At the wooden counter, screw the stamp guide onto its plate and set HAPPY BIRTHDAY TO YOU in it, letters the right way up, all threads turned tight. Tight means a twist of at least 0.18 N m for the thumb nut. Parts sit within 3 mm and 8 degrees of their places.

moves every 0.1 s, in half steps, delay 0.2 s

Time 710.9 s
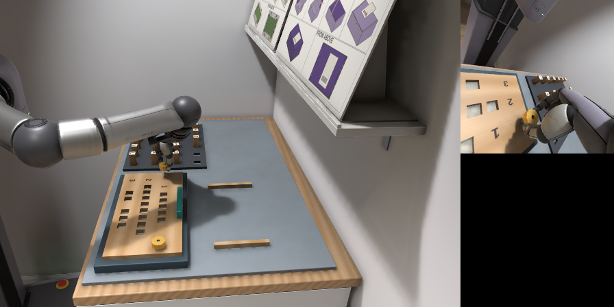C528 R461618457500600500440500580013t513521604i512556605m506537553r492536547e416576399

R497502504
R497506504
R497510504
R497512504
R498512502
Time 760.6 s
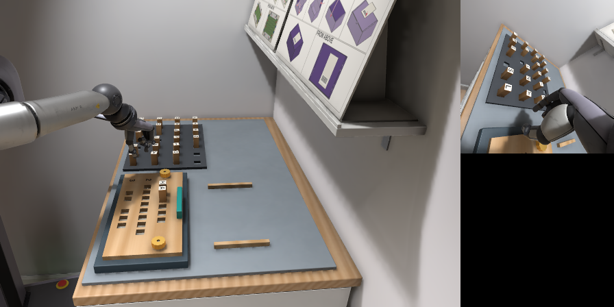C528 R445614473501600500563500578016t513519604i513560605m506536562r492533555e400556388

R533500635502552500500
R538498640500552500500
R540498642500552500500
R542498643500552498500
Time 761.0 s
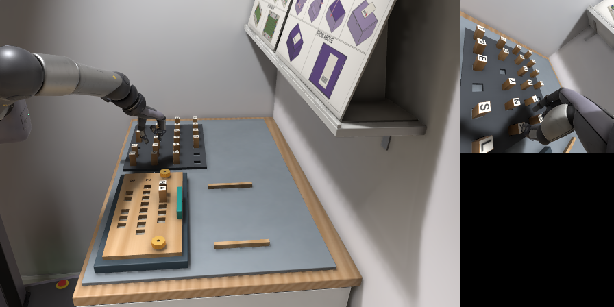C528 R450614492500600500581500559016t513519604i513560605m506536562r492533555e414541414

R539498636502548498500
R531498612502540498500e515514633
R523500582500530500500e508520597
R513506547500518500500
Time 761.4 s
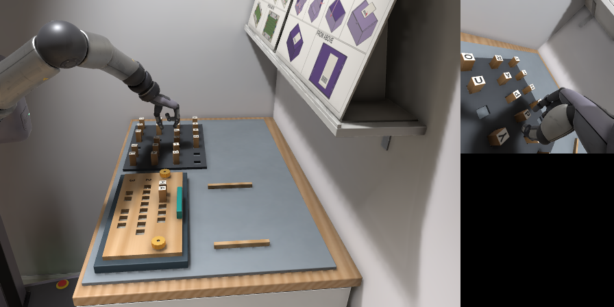C528 R458614518500600500595500531016t513519604i513560605m506536562r492533555e420539443

R506514522
R501534506
R498550500
R498552500
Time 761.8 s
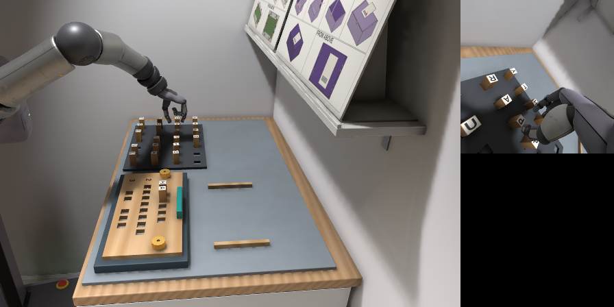C528 R459616524500600500597501523016t513519604i513560605m506536562r492533555e420542451

R498542500
R498524500
R498510500
hold
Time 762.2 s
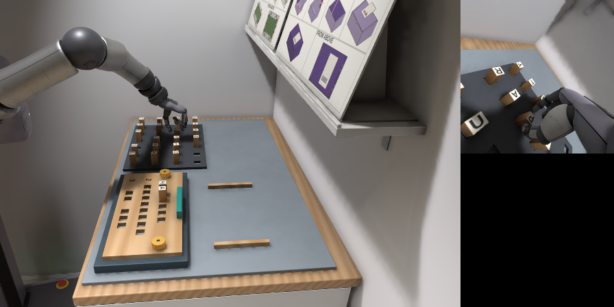C528 R459624524500600500597500523016t513519604i513560605m506536562r492533555e422545453

hold
hold
R498500502500496500500t500504501i500495500
R498500500500492500500
R498498500500492500500t500504500i500495500
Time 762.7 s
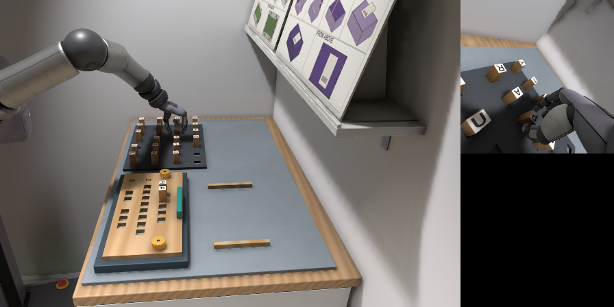C528 R459625524500600500597500523015t513520604i513559605m506536562r492533555e422545453

R500498500t500505500i500495500
Rt500505500i500495500
Rt500505500i500494500
Rt500502499i500497499
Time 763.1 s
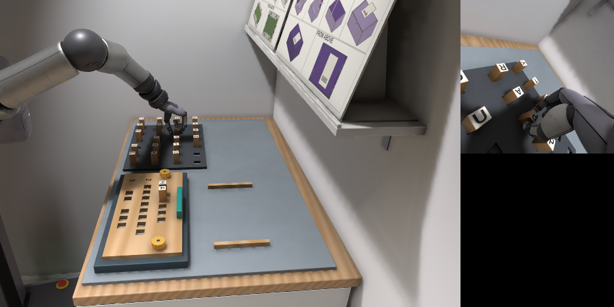C528 R459625524500600500596500527008t513525605i513553606m506536562r492533555e422545452

R498496500t500508497i501492497m500500499r500500499
R498482500500498500500t501513495i502487495m500500497r500500497
R499462496500496500500t501515495i502486495e498488479
R499434485500486498500m500500497
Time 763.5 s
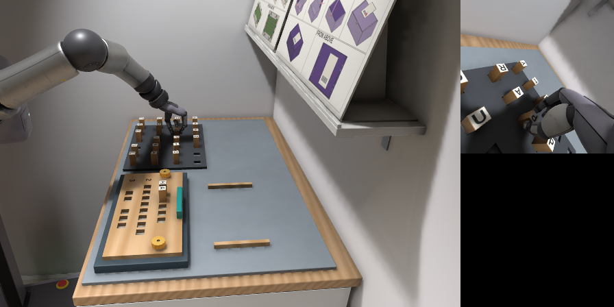C528 R460624524500600500596500527005t512526604i513551605m506537561r492534554e422545452

R500414469500474498500m500500497r500500498
R500412449500456500500t502514496r500500498
R501422431500442500500m500500497r500500498
R503450421500432500500r500500498e491516368
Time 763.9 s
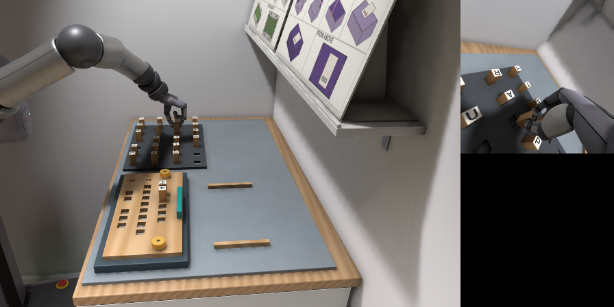C528 R460612519500600500592500540005t512527604i513551605m506537557r492534551e420540442

R504474415500428500500e494542371
R504492415500426500500m500500498r500501498e495560379
R504498415500424500500
R505498413500424500500
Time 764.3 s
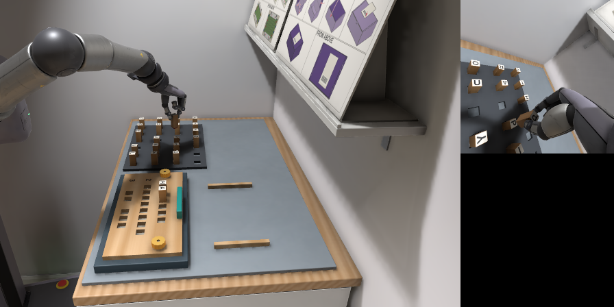C528 R460605505500600500568500573005t513527604i513551605m506537555r492534549e419545420

R505498413500424500500m500501499r499501499
R502500415500424500500
R502500415500424498500
R502500415500424498500m500500499r500501499
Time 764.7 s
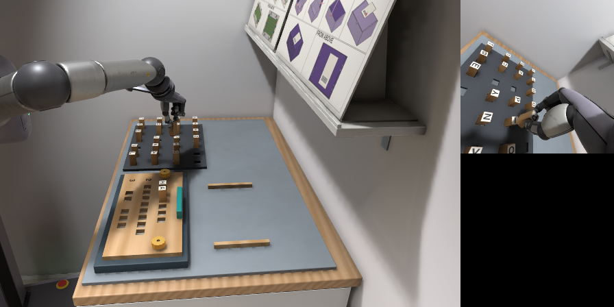C528 R461605492499600500536500593005t513527604i513551605m506537554r491535548e417556405

R504498415500424498500
R504498415498424500500
R504498415498424500500e504524499
R502498417500424500500
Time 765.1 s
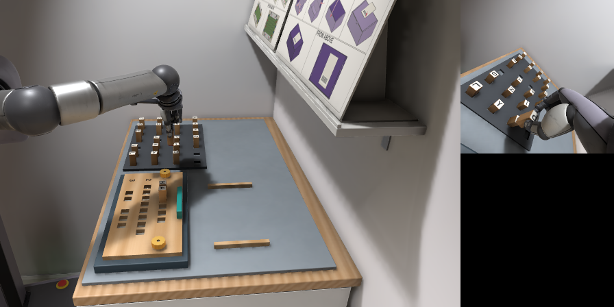C528 R462605477500600500492500600005t513527604i513551605m506538553r491536547e415562401

R502498417500424500500
R502498415500424500500
R504498415498424500500
R504498415498424500500
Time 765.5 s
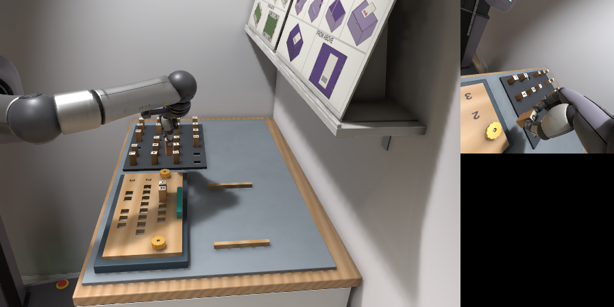C528 R463605460500600501445499583005t513527604i513551605m506538552r491536547e417565402

R504500415498424500500
R502500415498424500500
R502500417498426500500e507484518
R503498419498428500500e502456523
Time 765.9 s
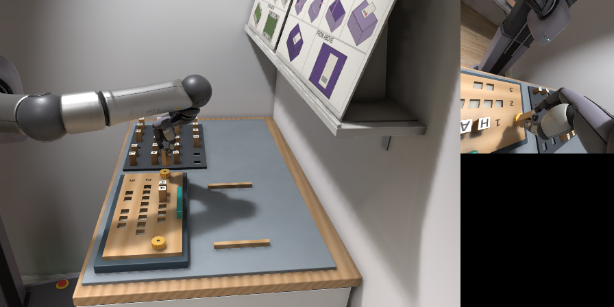C528 R464605445500600501414499551005t513527604i513551605m506538552r491536547e419565405

R503498421498430500500e497434528
R502496425498434498500e495432527
R502496429498440498500e492444521
R502498445498452500500
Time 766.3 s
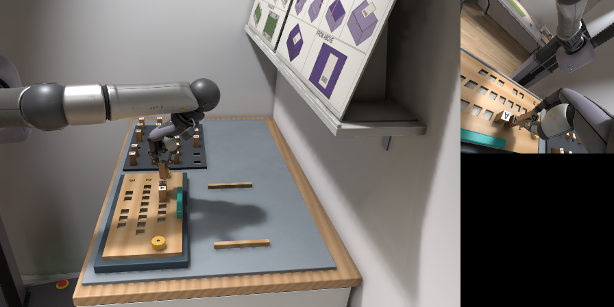C528 R464606431500600500401499512005t513527604i513551605m506538552r491536547e419556409

R501506464498468500500
R499524482500482500500
R499542494
R498548500
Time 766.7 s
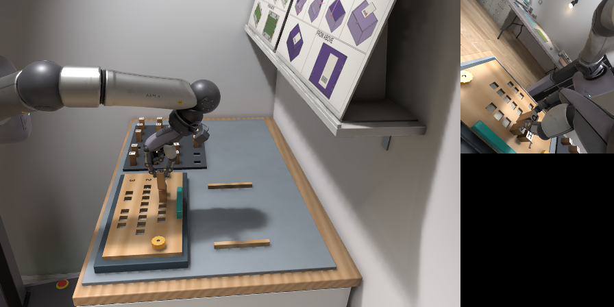C528 R465607424500600500401500490005t513527604i513551605m506538552r491536547e418552410

R498542502
R498526502498500500500
hold
hold
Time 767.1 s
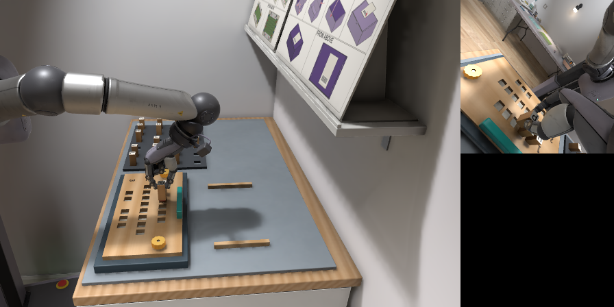C528 R465614423500600500401500488005t513527604i513551605m506538552r491536547e419555410

hold
hold
R498502502500498500500
R496506501502494500500
R496510501
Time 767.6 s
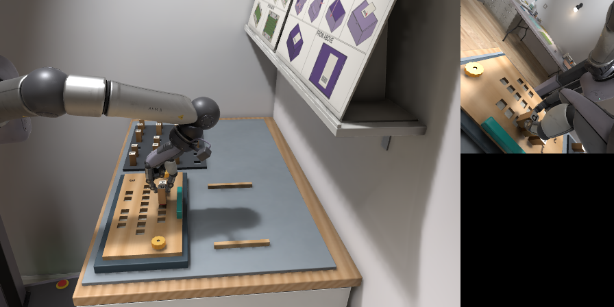C528 R465615423500600500401500488005t513527604i513551605m506538552r491536547e419555410

R496512501500494498500
R498512502
R498512502
R498512500500500500500
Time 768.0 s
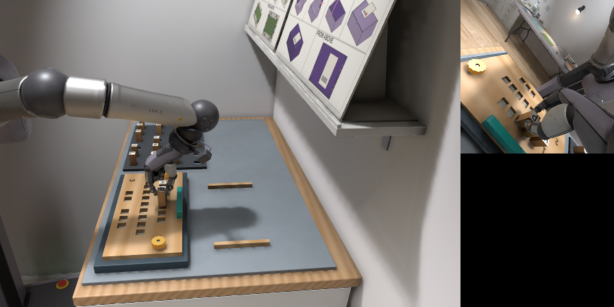C528 R465617423500600500401500485005t513527604i513551605m506538552r491536547e419556410

R498512500
R498510502
R498506502
hold
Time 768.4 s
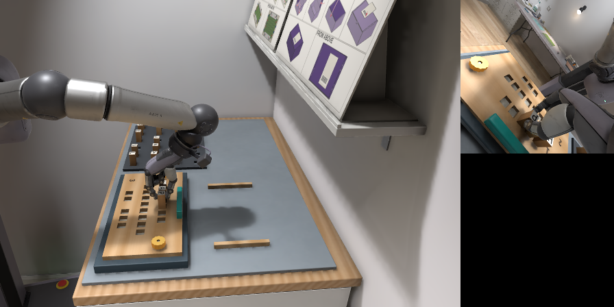C528 R465620423500600500401500485005t513527604i513551605m506538552r491536547e420556410

hold
Rt501509497i501491497
Rt500502499i500498499
Rt500499500i500501500
Rt500498500i500502500
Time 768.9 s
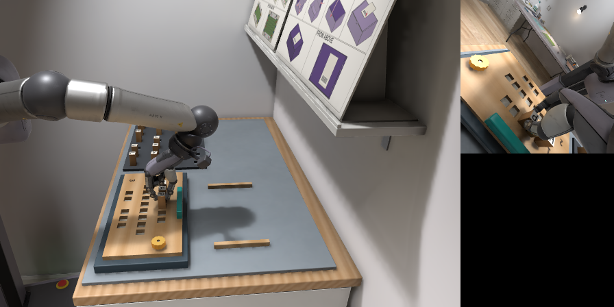C528 R465620423500600500401500485006t512526604i513552605m506538552r491536547e420557410

Rt500497500i500503500
Rt500495500i500506500m500500501r500500501
Rt500495500m500499505r500499504
Ri500504500m499500506r500499504
Rm499500505r500499505
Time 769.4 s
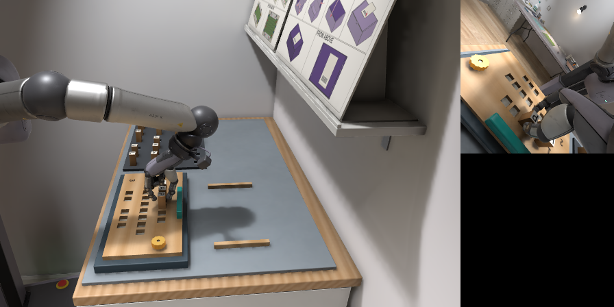C528 R465620423500600500401500485015t512520604i513558605m506537555r491535549e420557410

Rm500500505r500499504
Rm500499503r500499504
Rm500500503
R500494502
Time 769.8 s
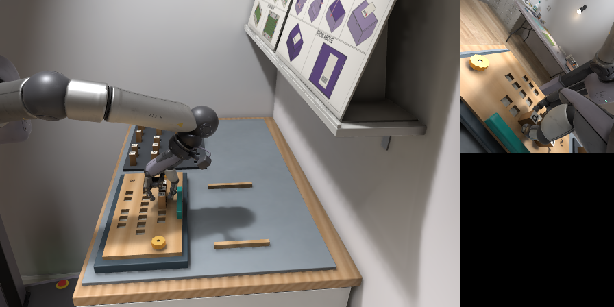C528 R465620423500600500401500485016t512519604i513559605m505536561r491534554e420557410

R500480502
R498466502
R498462502
R498468502500502500500
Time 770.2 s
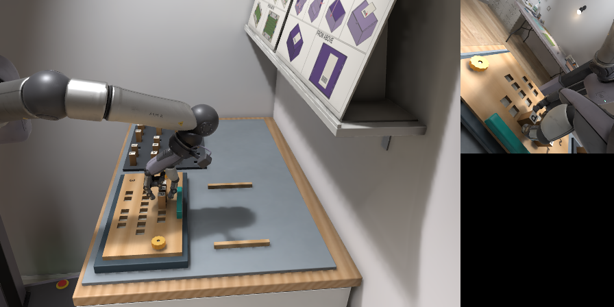C528 R465617423500600500401500485016t512519604i513559605m505537562r491534555e419556410

R498482502500508500500
R498492502500516500500
R498496502500526500500
R498498500500534500500
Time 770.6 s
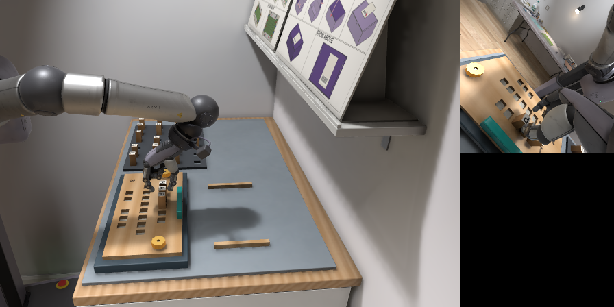C528 R465614423500600500400500490016t512519604i513559605m505537562r491534555e419554410

R498498502500540500500
R498498502500542500500
R498498502500542500500
R498498502500542500500
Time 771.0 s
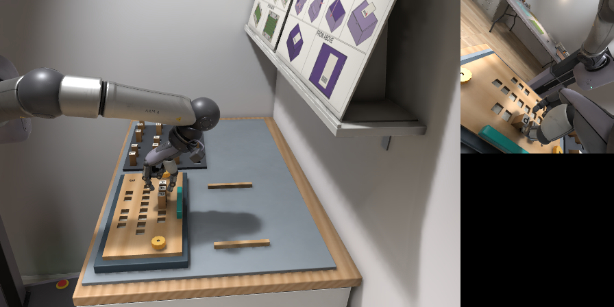C528 R465614423500600500401500513016t512519604i513559605m505537562r491534555e418555409

R498498502500542500500
R500498502500542500500
R498498502500542500500
R498498502500542500500
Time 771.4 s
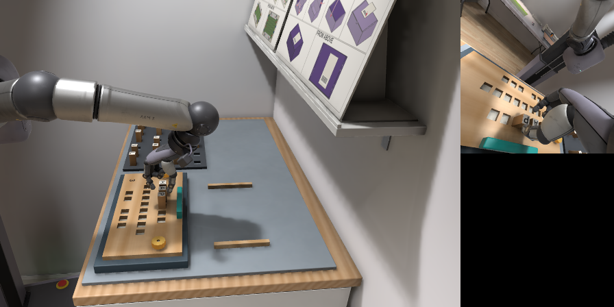C528 R465614423500600500407500538016t512519604i513559605m505537562r491534555e417556406

R498498502500542500500
R498498502500544500500
R498498502500544500500
R498498502500542500500
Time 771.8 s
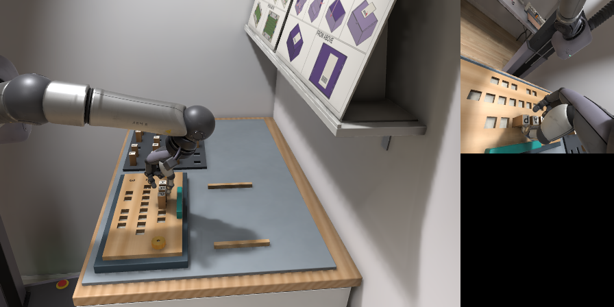C528 R465614423500600500420500560016t512519604i513559605m505537562r491534555e414556402

R498498502500542500500e477508469
R498498502500542500500
R498498502500542498500
R495498503500542498500
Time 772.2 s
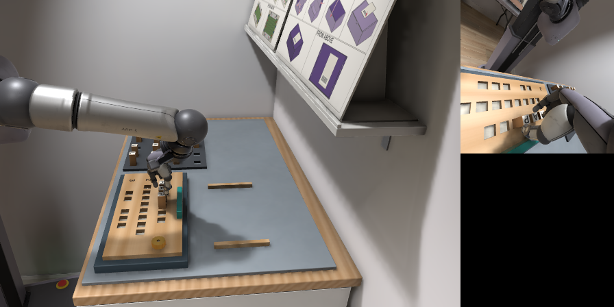C528 R465614423500600500438500578016t512519604i513559605m505537562r491534555e411557397

R493498503500542500500
R489498504500542500500
R485498505500542500500
R480498506500542500500
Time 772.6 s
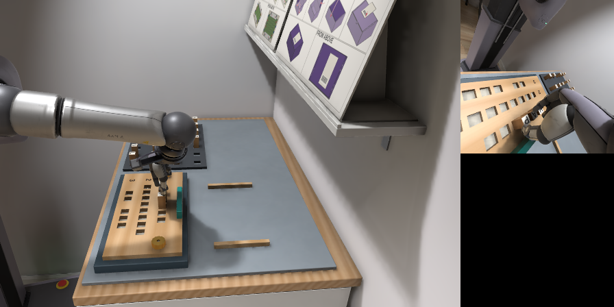C528 R464614423500600500456500590016t512519604i513559605m505537562r491534555e405558391

R474498509500542500500
R471500511500542500500
R467500514500542500500
R464498517502542500500e444578454
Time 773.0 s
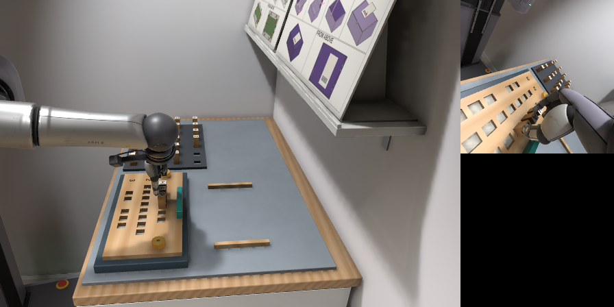C528 R460614424500600499480501598016t512519604i513559605m505537562r491534555e397561384

R461498521502542500500
R459498523500542500500e449610470
R458498527500542500500e452604483
R458500529500544500500e453582489
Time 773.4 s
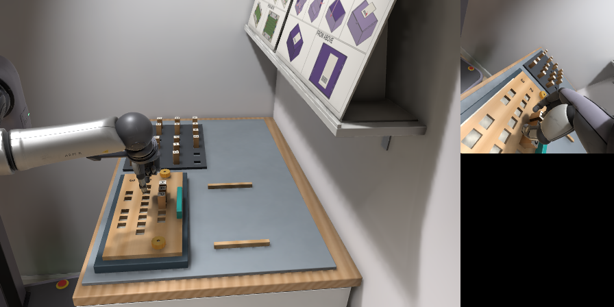C528 R454614428500600500505500600016t512519604i513559605m505537562r491534555e387576377

R459498535500544500500e455562491
R459498541500544500500
R464498550500542500500
R471498557500542500500
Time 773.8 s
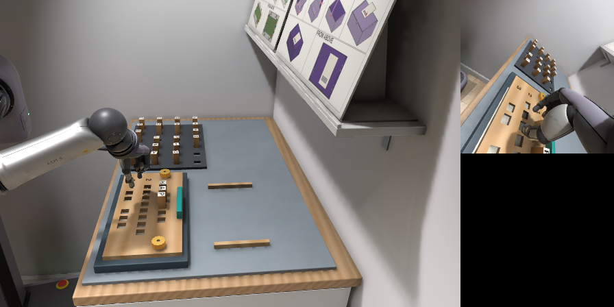C528 R447614433501600500530500595016t512519604i513559605m505537562r491534555e380588375

R477500565500542500500
R484500572502542500500
R490500582502542500500
R499498589502542500500
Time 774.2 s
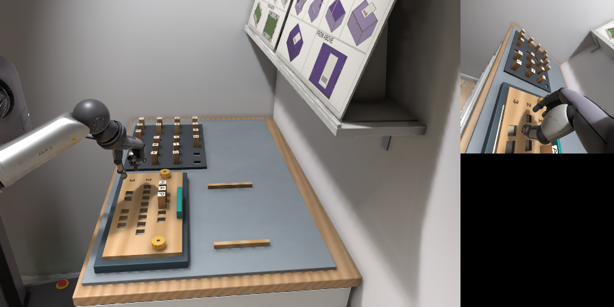C528 R443614443501600499553500585016t512519604i513559605m505537562r491534555e379589375

R508498595500544500500
R515500603500544500500
R521500610502544500500
R526500617502542500500
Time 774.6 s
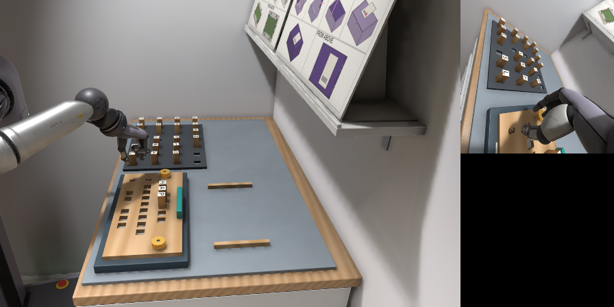C528 R444614461501600499575500566016t512519604i513559605m505537562r491534555e390572378

R533500623502542500500
R538498630502542500500
R543500637502544500500
R546498639502542498500
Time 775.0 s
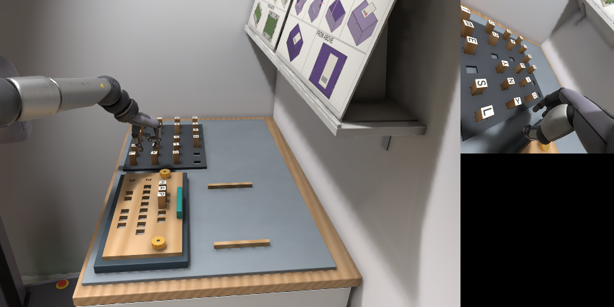C528 R450614481500600499589501545016t512519604i513559605m505537562r491534555e408549398

R547500637502540498500
R545498627502536498500
R536498601502530498500
R523500572502522498500
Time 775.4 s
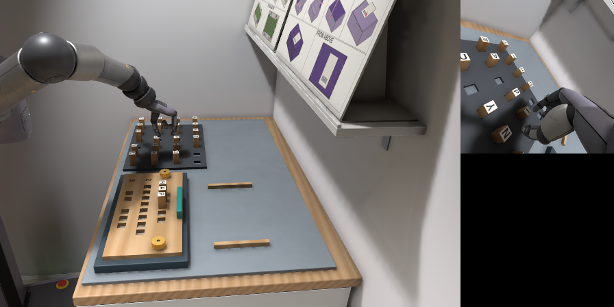C528 R458614501500600499597501526016t512519604i513559605m505537562r491534555e419541427

R511508539
R503520517
R499538504
R500550500500500500500e514526511
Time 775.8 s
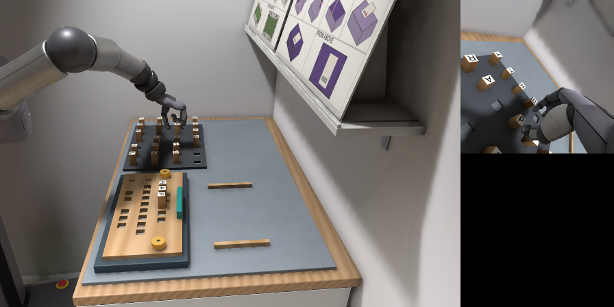C528 R461615511500600500599500516016t512519604i513559605m505537562r491534555e421542438

R498550500e515526509
R500538500e511522506
R498522500
hold
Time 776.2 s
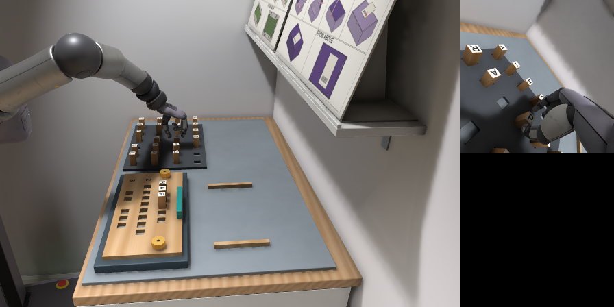C528 R461624511500600500599500516016t512519604i513559605m505537562r491534555e423546440

hold
R498498502
hold
Rt501501500i500499500
Rt501505500i500495500
R500498500500498500500t500505500
Ri500495500
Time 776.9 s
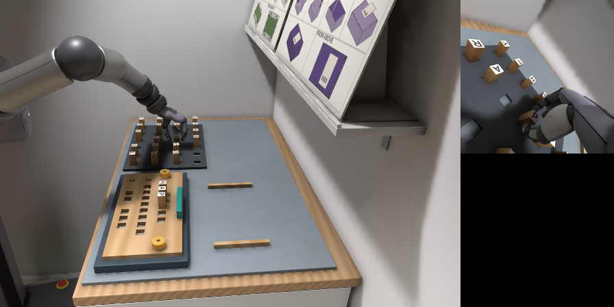C528 R461625511500600500599500516014t513520604i513558605m505537562r491534555e424547440

Rt500503500i500495500
Rt500503500i500495500
Rt500503500i500495500
Rt500501500i500498500
